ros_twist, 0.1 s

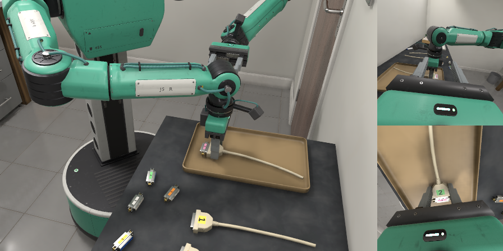R 613 71 20, 1 0 -100, 70 -71 0, 41. L 498 156 181, 70 -71 1, -71 -70 0, 60. Camera 1162 -344 609, -69 41 -60, 50 86 2

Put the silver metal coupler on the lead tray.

right_twist: {linear: {x: 0.001, y: -0.005, z: -0.006}, angular: {x: 0.00, y: 0.00, z: 0.00}}
right_gripper: {position: 0.031}
left_twist: {linear: {x: 0.000, y: 0.000, z: 0.000}, angular: {x: 0.00, y: 0.00, z: 0.00}}
left_gripper: {position: 0.060}
